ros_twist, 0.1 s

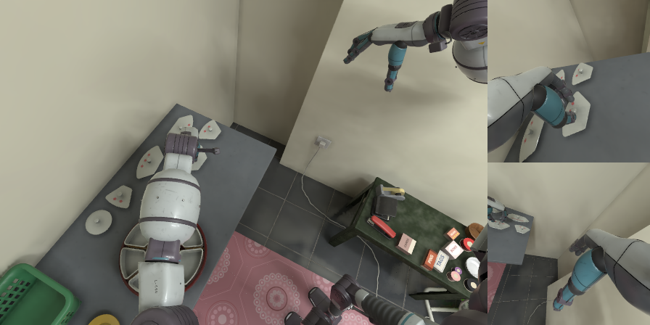R 597 -327 408, 0 0 -100, 100 0 0, 119, tips 21 -14 152, 30 130 154, 6 130 155. L 866 137 59, 0 0 -100, -87 49 0, 24, tips 22 -36 153, 34 -80 155, 9 -80 155. Base. Camera 396 352 898, 34 -35 -87, -64 -77 7

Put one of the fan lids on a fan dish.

right_twist: {linear: {x: 0.000, y: 0.000, z: 0.000}, angular: {x: 0.00, y: 0.00, z: 0.00}}
right_gripper: {position: 0.119}
right_thumb: {thumb_x: 0.000, thumb_y: 0.000, thumb_z: 0.000}
right_index: {index_x: 0.000, index_y: 0.000, index_z: 0.000}
right_middle: {middle_x: 0.000, middle_y: 0.000, middle_z: 0.000}
left_twist: {linear: {x: 0.002, y: 0.005, z: -0.070}, angular: {x: 0.00, y: 0.00, z: 0.00}}
left_gripper: {position: 0.024}
left_thumb: {thumb_x: 0.000, thumb_y: 0.000, thumb_z: 0.000}
left_index: {index_x: 0.000, index_y: 0.000, index_z: 0.000}
left_middle: {middle_x: 0.000, middle_y: 0.000, middle_z: 0.000}
cmd_vel: {linear: {x: 0.000, y: 0.000}, angular: {z: 0.00}}
